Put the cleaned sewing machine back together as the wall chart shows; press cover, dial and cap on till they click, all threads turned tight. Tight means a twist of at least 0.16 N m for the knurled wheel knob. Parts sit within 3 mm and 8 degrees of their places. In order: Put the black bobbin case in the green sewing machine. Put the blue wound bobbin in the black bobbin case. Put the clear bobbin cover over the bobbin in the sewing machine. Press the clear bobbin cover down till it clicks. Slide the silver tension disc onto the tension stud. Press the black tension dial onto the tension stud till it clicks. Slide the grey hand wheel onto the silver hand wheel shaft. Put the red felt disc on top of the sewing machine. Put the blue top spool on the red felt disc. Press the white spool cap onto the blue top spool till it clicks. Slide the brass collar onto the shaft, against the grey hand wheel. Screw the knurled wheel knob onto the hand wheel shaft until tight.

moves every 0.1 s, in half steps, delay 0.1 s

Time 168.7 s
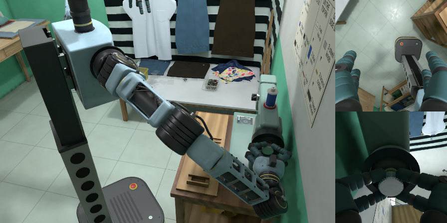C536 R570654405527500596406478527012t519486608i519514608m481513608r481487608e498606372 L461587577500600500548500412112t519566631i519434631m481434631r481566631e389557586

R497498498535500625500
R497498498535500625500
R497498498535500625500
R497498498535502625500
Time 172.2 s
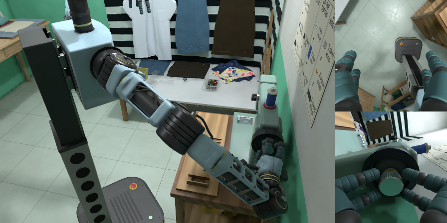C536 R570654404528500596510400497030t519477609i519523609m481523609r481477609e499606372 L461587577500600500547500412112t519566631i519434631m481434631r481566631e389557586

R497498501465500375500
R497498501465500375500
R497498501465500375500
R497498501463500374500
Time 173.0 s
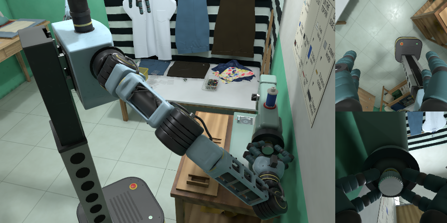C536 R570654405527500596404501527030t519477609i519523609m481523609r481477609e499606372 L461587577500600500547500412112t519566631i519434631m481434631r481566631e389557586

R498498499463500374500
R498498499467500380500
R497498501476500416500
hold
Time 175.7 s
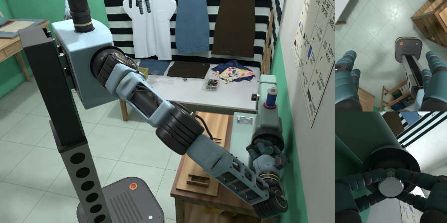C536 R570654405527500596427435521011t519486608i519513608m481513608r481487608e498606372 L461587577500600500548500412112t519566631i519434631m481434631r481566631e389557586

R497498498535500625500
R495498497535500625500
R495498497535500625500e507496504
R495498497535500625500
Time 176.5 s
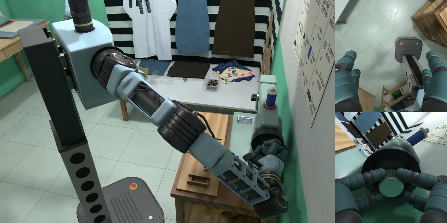C536 R570654405527500596570431481011t519486608i519513608m481513608r481487608e499605373 L461587577500600500547500412112t519566631i519434631m481434631r481566631e389557586

R495496497535502625500
R495496497537500626500
R495496497537500626500
R495496497533500620500t500504497r500505497
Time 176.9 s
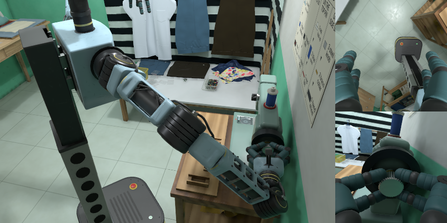C536 R570654405527500596596494473011t519486608i519513608m481513608r481487608e499605372 L461587577500600500547500412112t519566631i519434631m481434631r481566631e389557586

R495496497522500583500
R496496495510500543500
hold
hold
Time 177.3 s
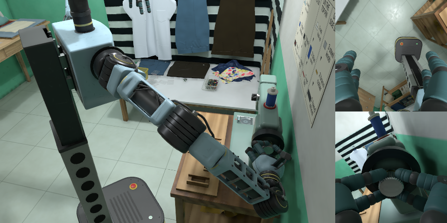C536 R570654405527501596588541475011t519486608i519513608m481513609r481487609e499605373 L461587577500600500547500412112t519566631i519434631m481434631r481566631e389557586

hold
R496498500500500500500
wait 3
R497498498499500497500i500495497m500495497
R496496495t500501499i500498499m500498499r500502499
Rt500499500i500501500m500501500r500499500
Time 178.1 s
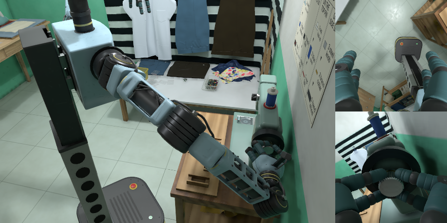C536 R570654405527501596588541475011t519486608i519513609m481513609r481487609e499605373 L461587577500600500547500412112t519566631i519434631m481434631r481566631e389557586

R496496495499500490500t500497500i500503500m500503500r500497500
R497496498489500455500t500495500i500504500m500505500r500495500
R497496498477500414500t500492500i500508499m500508499r500491499
R497498498468500386500t500493500i500508499m500508499r500491499
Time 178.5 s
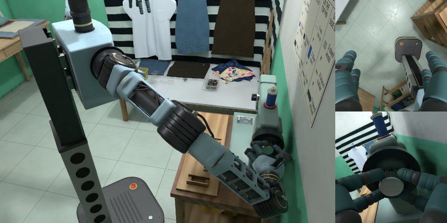C536 R570654405527500596594520473022t519481609i519518609m481519609r481482609e499605372 L461587577500600500547500412112t519566631i519434631m481434631r481566631e389557586

R498498499467500376500t500497501i500505500m500506500r500494500
R499498502465500375500i500501500m500502500r500498500
R497498501465500375500r500501500
R497498501465500375500m500499500
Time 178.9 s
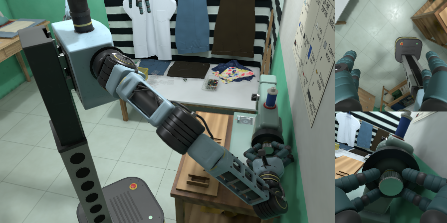C536 R570654405527500596585454476029t519477609i519523609m481524609r481477609e499606372 L461587577500600500547500412112t519566631i519434631m481434631r481566631e389557586

R497498501465500375500
R497498501463500374500
R497498501463500374500
R497498501463500374500
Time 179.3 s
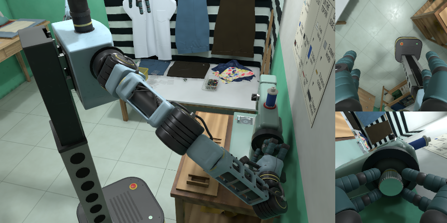C536 R570654405528500596528404492029t519478609i519522609m481523609r481478609e498606372 L461587577500600500547500412112t519566631i519434631m481434631r481566631e389557586

R497500501465498375500
R497498501465498375500
R497498501465498375500
R497498501465500375500
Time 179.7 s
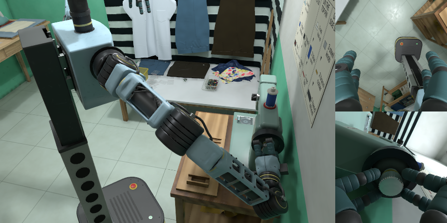C536 R570654405527500596446417515029t519478609i519522609m481523609r481478609e498606372 L461587577500600500547500412112t519566631i519434631m481434631r481566631e389557586

R497498501465500375500
R497498501465500375500
R497498501464500372500
R498498499464500372500e505498503
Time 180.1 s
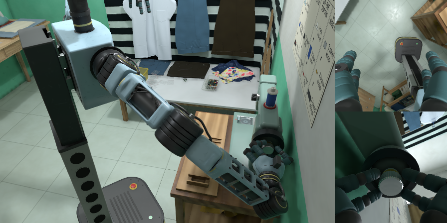C536 R570654405527500596408471526029t519478609i519522609m481523609r481478609e498607372 L461587577500600500547500412112t519566631i519434631m481434631r481566631e389557586

R498498499465500375500
R497498501465500375500
R497498501468500381500
R497498501476500416500
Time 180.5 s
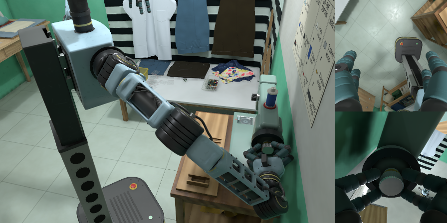C536 R570654405527500596415548524029t519478609i519522609m481523609r481478609e498606372 L461587577500600500547500412112t519566631i519434631m481434631r481566631e389557586

R497498501488500456500
hold
hold
hold
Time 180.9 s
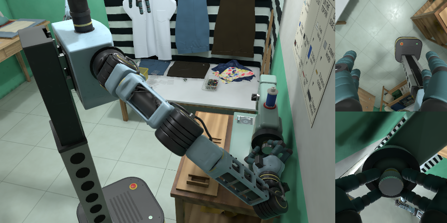C536 R570654405527500596432571519029t519478609i519522609m481523609r481478609e498606372 L461587577500600500547500412112t519566631i519434631m481434631r481566631e389557586

Rt500505499i500495500m500495500r500505500
hold
Rt500505500
Rt500505500i500495500m500495500r500505500
R497498501501500503500t500503500r500505500
Rt500499500i500500501m500495501
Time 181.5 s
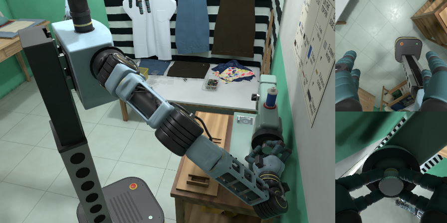C536 R570654405527500596432571519018t519483609i519517609m481518609r481483609e498606372 L461587577500600500547500412112t519566631i519434631m481434631r481566631e389557586

Rt500501499i500499499m500499499r500501499
R497498501502500508500t500504498i500496497m500497497r500503497
R499498502511500541500i500495497m500497497r500504497
R497498501523500582500t500504498i500495497m500496497r500505497
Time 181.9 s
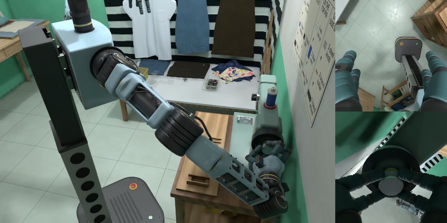C536 R570654405527500596431569519016t519484609i519516609m481515609r481485609e498606372 L461587577500600500547500412112t519566631i519434631m481434631r481566631e389557586

R497498501531502612500
R497498501534502623500t500503498i500495497m500495497
R496498500535500625500t500504498i500494497r500505497
R496498500535500625500m500494497
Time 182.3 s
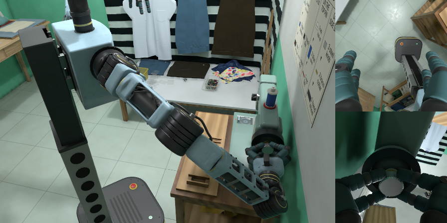C536 R570654405528500596405517527013t519486608i519515608m481515608r481486608e498606372 L461587577500600500547500412112t519566631i519434631m481434631r481566631e389557586

R496498500535500625500m500495497r500506497
R497498498535500625500t500504498i500494497m500494497
R497498498535500625500
R497498498535500625500
